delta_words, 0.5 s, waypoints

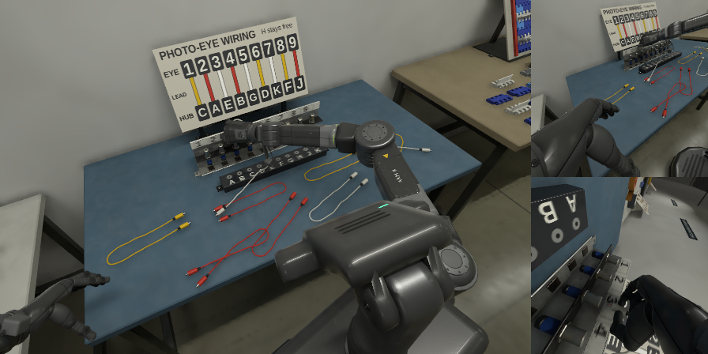R -161 644 820, -27 40 88, -96 -4 -28, 2, tips 18 35 106, 19 57 107, 6 45 62, -10 44 55, -22 42 50. L -407 623 203, 47 88 8, 16 0 -99, 96, tips 15 12 123, 21 -106 124, 4 -106 125, -13 -107 122, -28 -104 102. Base. Camera 785, -4 74 67, 100 6 0

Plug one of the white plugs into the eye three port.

R down 10 near 2 tipaway 4 tipright 3 close 1t501508496i502491494m500500500r500499500l501500501 L right 0
